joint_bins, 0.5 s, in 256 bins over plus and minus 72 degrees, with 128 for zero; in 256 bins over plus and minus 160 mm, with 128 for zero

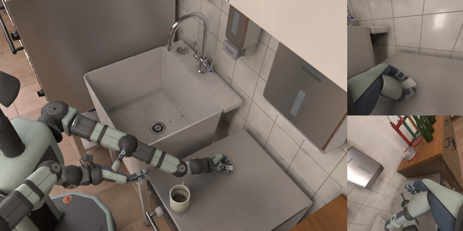R joints 145 22 73 132 50 35 104, 452 58 1078, 42 91 0, 83 -39 -40, 81, tips 13 -10 103, 18 89 104, 3 90 105, -11 90 102. L joints 83 -6 -20 23 30 -23 98, 766 323 730, 73 -1 -69, -1 -100 -1, 10, tips 14 -25 104, 14 -59 106, 5 -37 57, -9 -33 51. Torso joints 571. Camera 697 -438 1941, -15 63 -76, 97 25 1

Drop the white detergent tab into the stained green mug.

129 128 128 129 129 128 129 255 128 128 128 128 128 128 128 128 128 128 128 128 137 125 130 132 130 124 124 0 128 128 128 128 128 128 128 128 127 128 127 126 128
